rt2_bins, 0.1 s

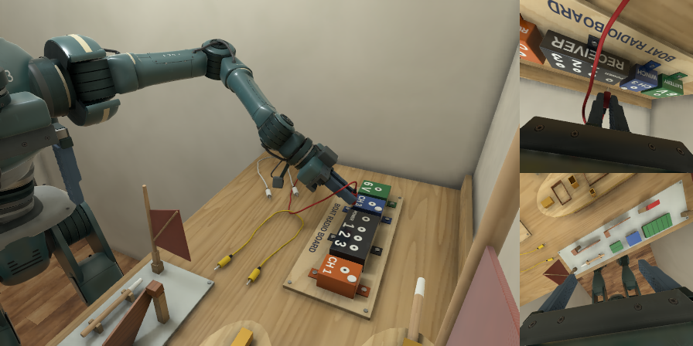R 416 -26 292, 0 0 -100, 0 -100 0, 110. L 530 518 101, 71 33 -62, -43 90 0, 12. Base. Camera 815 -73 516, -59 64 -49, 74 68 -1

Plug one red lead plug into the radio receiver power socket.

0 128 128 128 128 128 128 0 131 130 127 128 128 128 254 128 128 128
